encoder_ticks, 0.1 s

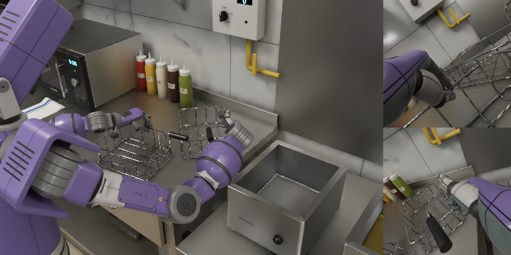R joints 53 27 -19 67 75 -59 25, 618 -156 1073, 2 83 -55, 99 -7 -8, 0, tips 64 95 80, 23 75 102, 5 78 108, -13 72 103. L joints 34 38 -39 98 1 -34 47, 578 166 990, 55 -11 -83, -81 17 -56, 0, tips 18 -39 124, 21 -56 127, 5 -52 124, -12 -50 120. Torso joints 535. Camera -275 -846 1809, 63 57 -53, 65 -76 -5
2647,2359,1834,2808,2903,1375,2328,0,64,95,80,23,75,102,5,78,108,-13,72,103,2440,2482,1601,3163,2056,1667,2587,0,18,-39,124,21,-56,127,5,-52,124,-12,-50,120,535

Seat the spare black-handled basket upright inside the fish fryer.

2647,2359,1834,2808,2903,1375,2328,0,65,95,80,22,75,102,5,78,108,-12,73,103,2514,2540,1514,3107,2183,1797,2531,0,18,-70,109,19,-29,113,5,-47,121,-12,-50,120,535
